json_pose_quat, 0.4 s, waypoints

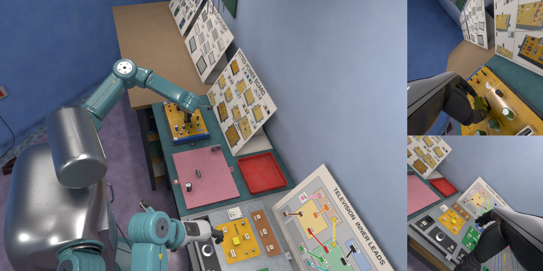R 403 -252 1120, 0 0 -100, 100 0 0, 96, tips 15 -12 123, 21 106 124, 4 106 125. L 540 401 913, 0 3 -100, 3 -100 -3, 18, tips 14 -25 124, 16 -70 125, 6 -45 62. Base. Camera 318 -536 1916, 20 61 -76, 96 -28 3
{"right": {"position": [0.403, -0.252, 1.120], "rotation": [0.000, 0.707, 0.707, 0.000], "gripper": 0.096, "thumb": [0.015, -0.012, 0.123], "index": [0.021, 0.106, 0.124], "middle": [0.004, 0.106, 0.125]}, "left": {"position": [0.540, 0.401, 0.913], "rotation": [0.015, -1.000, -0.013, 0.000], "gripper": 0.018, "thumb": [0.014, -0.025, 0.124], "index": [0.016, -0.070, 0.125], "middle": [0.006, -0.045, 0.062]}, "base": [0.000, 0.000, 0.000]}

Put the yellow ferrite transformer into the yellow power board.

{"right": {"position": [0.404, -0.252, 1.120]}, "left": {"position": [0.539, 0.402, 0.916], "rotation": [0.014, -1.000, -0.013, 0.001], "gripper": 0.003, "thumb": [0.016, -0.040, 0.121], "index": [0.017, -0.055, 0.121]}}
